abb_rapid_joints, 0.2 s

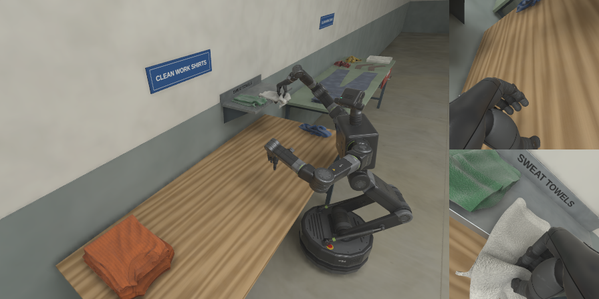R joints 137 65 -84 96 76 -107 50, 472 -415 362, 2 -2 -100, 88 -48 3, 6, tips 15 26 125, 22 47 125, 4 48 126, -11 72 126, -28 91 109. L joints 95 47 -74 89 117 -81 -53, 500 169 133, 0 0 -100, 9 100 0, 50, tips 15 -14 125, 21 -79 126, 4 -80 126, -12 -80 122, -27 -82 110. Torso joints 193. Base. Camera 548 1456 1045, 17 -83 -53, -98 -17 -5
T_ROB_R: MoveAbsJ [136.6,64.9,-83.8,95.7,76.5,-107.3,50.4], vmax, fine, tool0;
T_ROB_R: g_MoveTo 6.4;
T_ROB_R: Set_thumb [15.0,25.9,124.7];
T_ROB_R: Set_index [21.6,47.2,124.6];
T_ROB_R: Set_middle [4.3,47.6,125.7];
T_ROB_R: Set_ring [-11.4,72.0,125.7];
T_ROB_R: Set_little [-27.8,90.6,108.8];
T_ROB_L: MoveAbsJ [95.3,47.4,-73.8,89.2,117.1,-80.9,-53.0], vmax, fine, tool0;
T_ROB_L: g_MoveTo 50.0;
T_ROB_L: Set_thumb [15.0,-14.4,124.8];
T_ROB_L: Set_index [21.2,-79.2,125.8];
T_ROB_L: Set_middle [3.7,-79.6,125.5];
T_ROB_L: Set_ring [-12.4,-79.8,122.0];
T_ROB_L: Set_little [-27.3,-81.8,109.6];
Set_torso [192.7];
Set_base [0.0,0.0,0.0];

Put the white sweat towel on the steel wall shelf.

T_ROB_R: MoveAbsJ [137.0,64.6,-83.5,95.6,76.0,-107.5,50.3], vmax, fine, tool0;
T_ROB_R: g_MoveTo 0.0;
T_ROB_R: Set_thumb [16.4,38.8,121.7];
T_ROB_R: Set_index [20.4,40.8,122.5];
T_ROB_R: Set_middle [4.3,43.8,123.9];
T_ROB_R: Set_ring [-11.4,76.0,125.7];
T_ROB_R: Set_little [-27.7,90.6,108.9];
T_ROB_L: Set_thumb [14.8,-14.5,124.8];
T_ROB_L: Set_index [21.1,-78.8,125.9];
T_ROB_L: Set_middle [3.7,-79.7,125.5];
T_ROB_L: Set_ring [-12.5,-79.3,122.4];
T_ROB_L: Set_little [-27.2,-81.8,109.6];
Set_base [-0.1,0.0,0.0];
